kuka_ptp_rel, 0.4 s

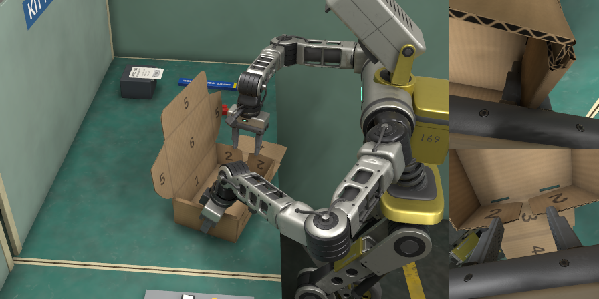R joints 83 10 -82 93 -96 96 4, 401 27 94, 0 1 -100, 98 -21 0, 57. L joints 69 69 -81 112 68 -67 35, 455 296 26, 33 -7 -94, 20 98 0, 9. Torso joints 350. Base. Camera 237 1261 1028, 14 -78 -60, -98 -20 3

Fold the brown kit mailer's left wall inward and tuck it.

R: PTP_REL {A1 -0.03, A2 0.07, A3 -0.03, A4 0.19, A5 -0.06, A6 -0.04, A7 0.12}
R: GRIP(60.2)
L: PTP_REL {A1 0.23, A2 0.10, A3 0.12, A4 0.36, A5 0.40, A6 -0.70, A7 -0.04}
L: GRIP(6.0)
